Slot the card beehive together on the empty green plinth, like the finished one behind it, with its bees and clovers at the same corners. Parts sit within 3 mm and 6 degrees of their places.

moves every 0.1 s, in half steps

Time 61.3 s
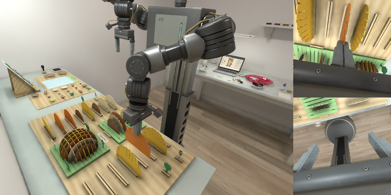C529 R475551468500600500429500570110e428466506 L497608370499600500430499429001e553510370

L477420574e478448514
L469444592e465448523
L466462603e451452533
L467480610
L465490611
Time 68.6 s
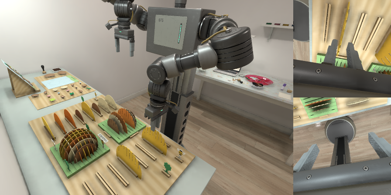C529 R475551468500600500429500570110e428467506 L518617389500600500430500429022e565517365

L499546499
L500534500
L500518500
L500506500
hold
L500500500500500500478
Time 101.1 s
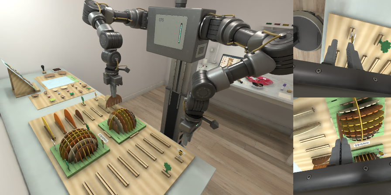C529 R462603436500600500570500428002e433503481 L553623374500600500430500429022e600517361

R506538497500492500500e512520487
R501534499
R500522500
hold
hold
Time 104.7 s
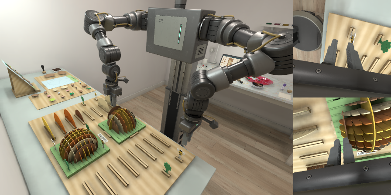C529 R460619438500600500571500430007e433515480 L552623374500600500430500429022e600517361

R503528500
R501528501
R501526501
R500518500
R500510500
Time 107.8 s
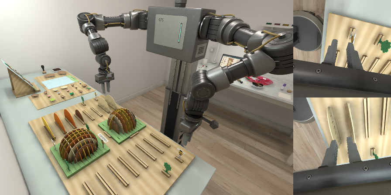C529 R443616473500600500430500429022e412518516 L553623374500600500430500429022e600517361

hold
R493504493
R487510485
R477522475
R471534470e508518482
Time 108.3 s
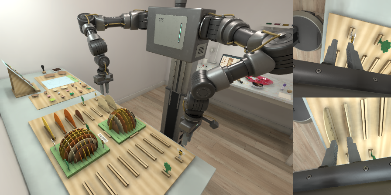C529 R440618470500600500430500429022e412519515 L553622374500600500430500429022e600517361

R477550477e510526481
R488556489
R497550500
R500536500
hold
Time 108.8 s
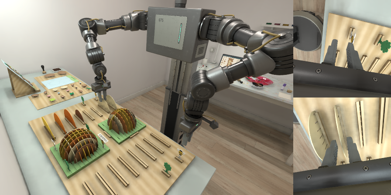C529 R437630467500600500430500429022e414526512 L553623374500600500430500429022e600517361

hold
R500500500
R500500500500500500478
hold
hold
hold
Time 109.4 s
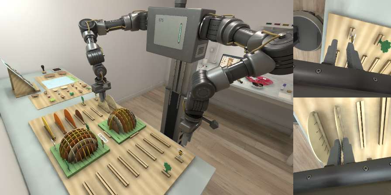C529 R437630467500600500430500429002e414527512 L553623374500600500430500429022e600517361

hold
hold
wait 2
R500486500
R500470500
R500442500
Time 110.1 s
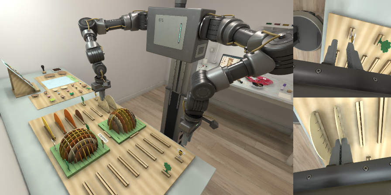C529 R437628467500600500430500429002e414525512 L553623374500600500430500429022e600517361

R503422497500498500500
R512414487500484500500
R523426474500466500500e507442472
R536440457500444500500
R546448443500428500500
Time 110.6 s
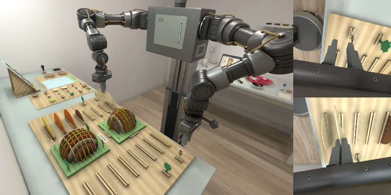C529 R441610463500600500446500416002e414512509 L552622374500600500430500429022e600517361

R552458438500420500500
R553460436500418500500
R552462438500418500500
R552462438500418500500e548458433
R552462438500418500500
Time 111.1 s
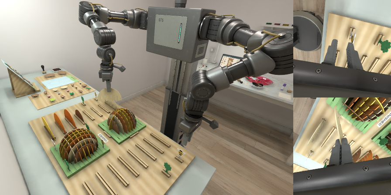C529 R455600446500600500518500402002e423504493 L552623374500600500430500429022e600517361

R552464438500420500500
R549470440499420501500
R546484446499424501500
R533510459500442500500
R523532474500466500500
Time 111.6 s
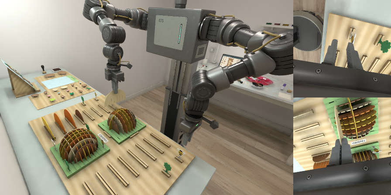C529 R465596434500600500567500426002e435498480 L553623374500600500430500429022e600517361

R509544489
R502538496
R500522500
R500508500
hold
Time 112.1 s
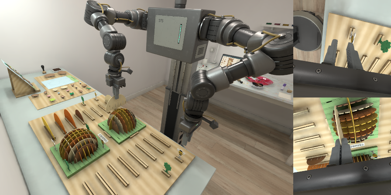C529 R466603432500600500571500430002e437503477 L553623374500600500430500429022e600517361

hold
R501504501
R500512503
R500524503
R500534500
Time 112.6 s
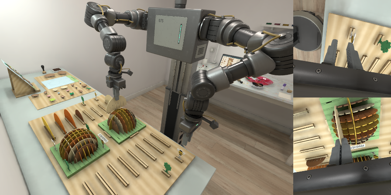C529 R466606433500600500571500430002e437505477 L553623374500600500430500429022e600517361

R500540500
R500542500e505526493
R500538500e505522493
R500530500
R500524500
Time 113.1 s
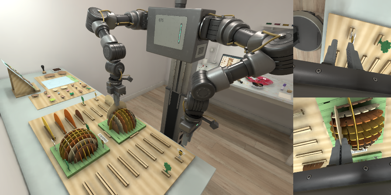C529 R466614432500600500571500430002e438511475 L553623374500600500430500429022e600517361

R500518500
R499518501
R499518501
R500514500
hold
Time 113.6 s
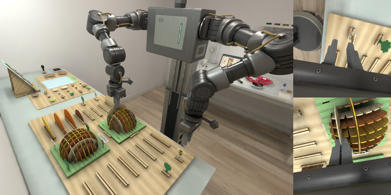C529 R466618432500600500571500430002e438514475 L553623374500600500430500429022e600517361

hold
hold
R500500500500500500510
R500500500499500499507
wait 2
R500494500
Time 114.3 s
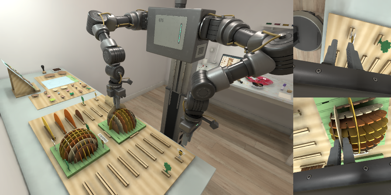C529 R466618432500600499571499430007e438514475 L553623374500600500430500429022e600517361

R501470501
R499448501
R491454508
R485482516
R486510515
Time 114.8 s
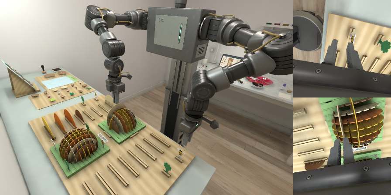C529 R465611434500600499571499430007e436509478 L553623374500600500430500429022e600517361

R493524507
R497532500
R500532500
R501534499
R500532500
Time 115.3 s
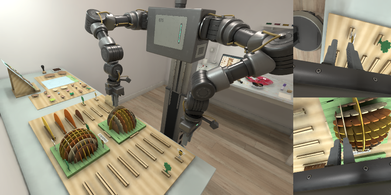C529 R464617435500600499571499430007e436514478 L553623374500600500430500429022e600517361

R500526500
R500520500
hold
hold
hold
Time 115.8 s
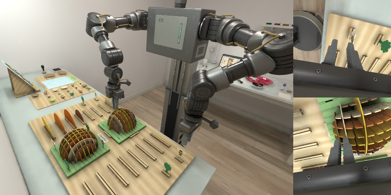C529 R464621434500600499571499430007e436517477 L553623374500600500430500429022e600517361

R500490500
R500476500
R497456505e493458504
R491444516500504500500e485452513 Le499496499
R478452538500522500500
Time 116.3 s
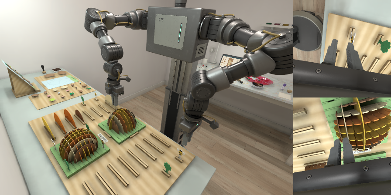C529 R463616435500600499571499430007e435510478 L553623373500600500430500429022e600516361

R462476563500544500515
R447498582500560500500
R439514594501564499500
R438520598501566499500
R438520601501566499500e441514596
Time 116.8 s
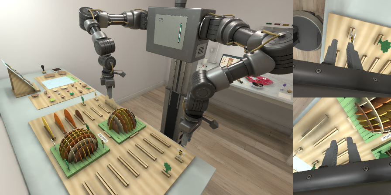C529 R451613454500600499532499405022e421512496 L552623374500600500430500429022e600516361

R439518600500566500500
R441518599500566500500
R441520599500566500500
R438520598501566499500
R436520600501566499500e472510613
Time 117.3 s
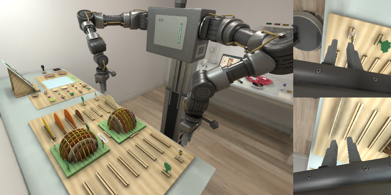C529 R437618478500600499477499403022e409515522 L553623374500600500430500429022e600517361

R438520598500566500500e481508611
R444518593501562501500
R450516585501556501500
R463512560500540500500
R475508538500526500500
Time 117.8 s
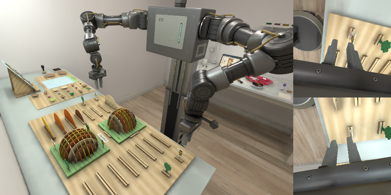C529 R424622500500600500434500425022e407517547 L553623374500600500430500429022e600516361

R488504516500512500500
hold
hold
hold
hold
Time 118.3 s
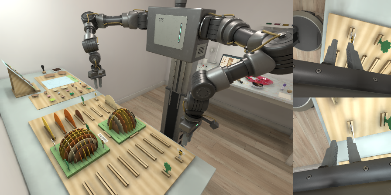C529 R422622501500600500430500429022e407518549 L553623374500600500430500429022e600516361

R493504495 L493504495
R485510486 L484510488
R477522475 L473522476
R473534470 L469534471
R479548476 L477548477
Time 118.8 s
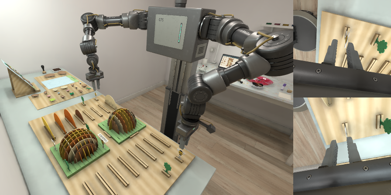C529 R418626498500600500430500428022e407520545 L548626370500600500430500429022e595519361

R489554488 L488554489
R499548499e504528483 L499548499
R501534501e502516490 L501534501
R501518501 L501518501
hold
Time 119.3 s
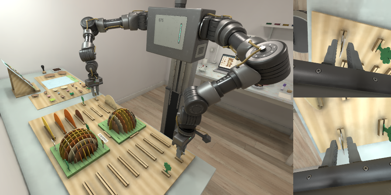C529 R417636496500600500430500428022e408526541 L547636369500600500430500429022e592526361

hold
R500500500500500500478 L500500500500500500478
hold
hold
R500498500
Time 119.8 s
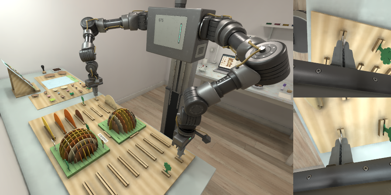C529 R417636496500600500430500428002e408526541 L547636369500600500430500429002e592526361

hold
hold
hold
R500488500 L500488500
R500472500 L500476500
R501446499 L500454500e507466496
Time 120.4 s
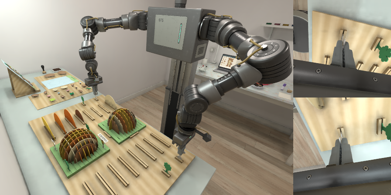C529 R417633496500600500430500428002e407525542 L547634369500600500430500429002e593524361

R505424493 L500438503
R511408477 L494428508
R518408457 L488434519
R528422432 L470450538
R535442413e507462418 L454466557
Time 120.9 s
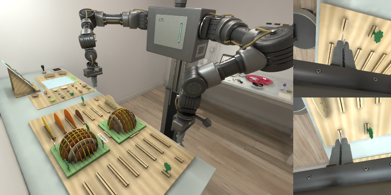C529 R421613487500600499430499428002e407513539 L543619374500600500430500429002e593515360

R540468400 L441482572
R541486393 L433490578e413498508
R544500393 L433494584e404498513
R543508395 L434494585
R543512395 L436492584
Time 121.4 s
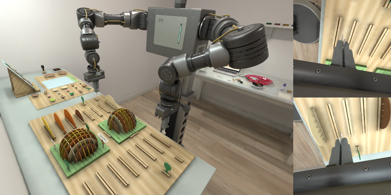C529 R430611464500600500430500428002e412512514 L529617391500600500430500429002e572515363

R543514395 L436494584
R546516395e552516400 L434496583
R544516393e559514404 L433500584
R543516395e566514403 L434506583
R541518399 L436514581
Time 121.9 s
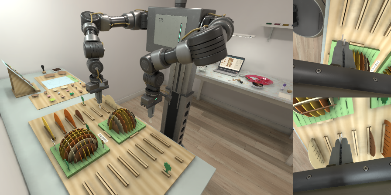C529 R441615436500600500430500428002e425516489 L512616413500600500430500429002e549517372

R536528409 L439528579
R531542424 L445540571
R520558453 L459554553e445546549
R510568478 L471560534e467546535
R500560494 L485552516e485540522
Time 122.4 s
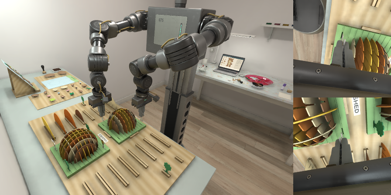C529 R447627422500600500430500428002e440526475 L501628426500600500430500429002e533527384

R499542499 L495534507e495524510
R500520500 L500516500e500510503
hold
hold
hold
hold
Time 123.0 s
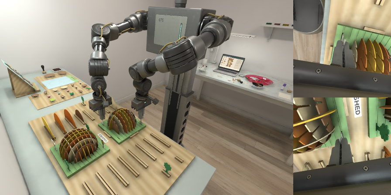C529 R447631422500600500430500428002e442530474 L501631426500600500430500429002e533530385

R499502501 L501502501
R499506501 L501508501
R499512501 L501512501
R501514501 L500512500
R500512500 L500512500
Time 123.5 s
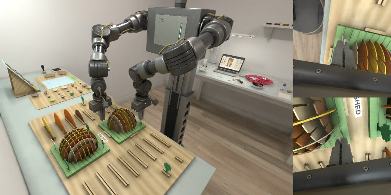C529 R447633422500600500430500428002e442531474 L501633427500600500430500429002e533532386

R500512500 L500512500
R499512501 L500514500
R499512501 L500514500
R499510501 L500512500
R500508500500502500500
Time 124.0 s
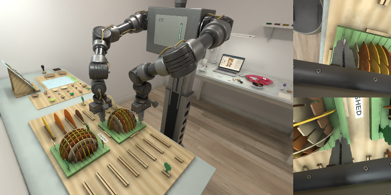C529 R447635422500600500430500428002e443533474 L501636427500600500430500429002e533534386

hold
hold
R500500500 L500500500
hold
hold
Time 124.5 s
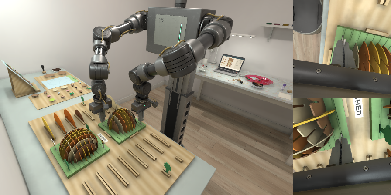C529 R447636422500600500430500429002e443533474 L501636427500600500430500429002e533534386

hold
R500500500500500500510 L500500500500500500510
R500500500500500500507 L500500500500500500507
hold
hold
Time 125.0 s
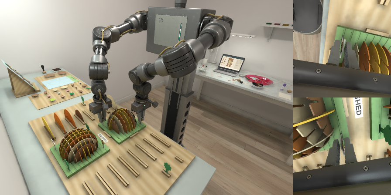C529 R447636422500600500430500429008e443533474 L501636426500600500430500429012e533534386

R500500500
L500500500
hold
R500490500 L500490500
R501478501 L501478501
R499458501 L500456500
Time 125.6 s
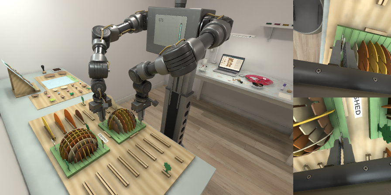C529 R447633422500600500430500429008e443532474 L501633426500600500430500429007e533533386

R500442503 L500440500
R492442512 L508444485
R483460529500500500515 L519462467500502500515
R464482553 L532482437
R449492572 L542494412500500500500e568476447
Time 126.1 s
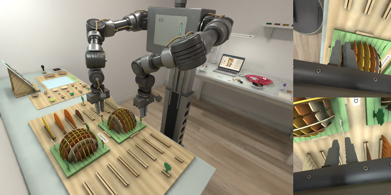C529 R442623429500600499430499429021e434524480 L505623418500600500429500429015e538525380

R437498591e429482580 L550498394
R434498597 L553498391
R432498601 L554496390
R433498600 L554498390
R433498600 L555498387
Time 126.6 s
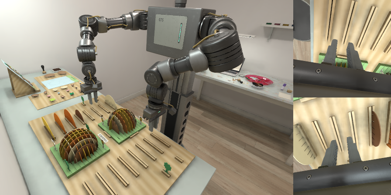C529 R426623453500600499430499429023e418521501 L518623392500600500429500429022e559520367

R432498598 L555498387
R431498599e462484593 L555498387e578482476
R432498598e468484590 L553496391
R437498594e475484589 L551496395
R441498587 L548498401
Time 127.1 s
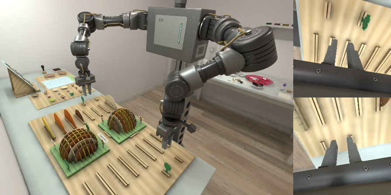C529 R411623474500600499430500429023e409518524 L529623368500600500429500429022e578516362

R455498567 L537498424
R471500545 L524502449
R485500522 L511498474
L503500489
R499500501
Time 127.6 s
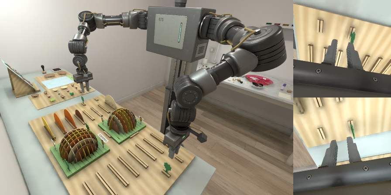C529 R405622484500600499430500429023e407517534 L535622356500600500429500429022e584515361

hold
hold
R493504493 L493504495
R485510484 L485510486
R476520473 L476520476
R472530469 L471532470
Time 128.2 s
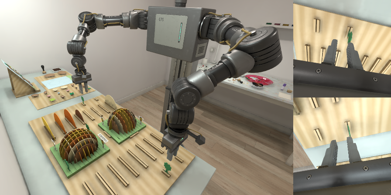C529 R402624481500600500430500429023e408518531 L532624354500600500429500429022e580517361

R480544478 L479546479
R491554490 L491554490
R499548499 L499548499
R500534503 L500532500
R501516501 L500516500
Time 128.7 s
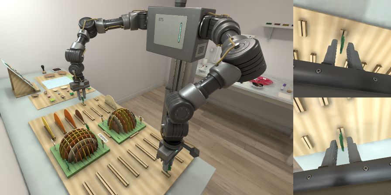C529 R399635478500600500430500429023e410526525 L529635351500600500429500429022e575525363

hold
hold
R500500500500498500478 L500500500500498500478
R500500500
L501498501500500500500
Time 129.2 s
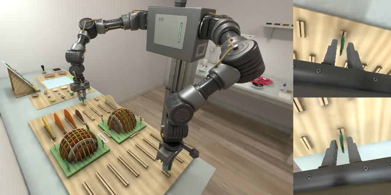C529 R399636478500600500430500428023e410527525 L529636351500600500430500429022e575526364

hold
hold
hold
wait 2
R500486500 L500488500
R500468500e494474505 L500474500
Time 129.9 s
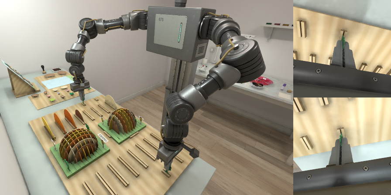C529 R399635478500600500430500428002e410526525 L530635351500600500430500429002e575525363

R500440500e491454508 L500448500e512458492
R506422497 L497428503
R523424493 L488422511
R549442486 L474434525
R577468475 L448456544
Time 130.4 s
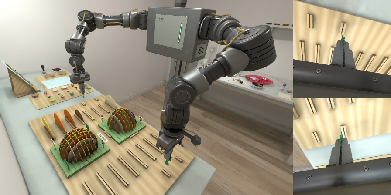C529 R404620477500600499430499428002e408516528 L527620353500600500430499429002e577515362

R600486465 L426474558
R613500458 L414486569
R619504459e518508436 L409490573e418498525
R619504459 L411492571e415498531
R620502460 L409492573
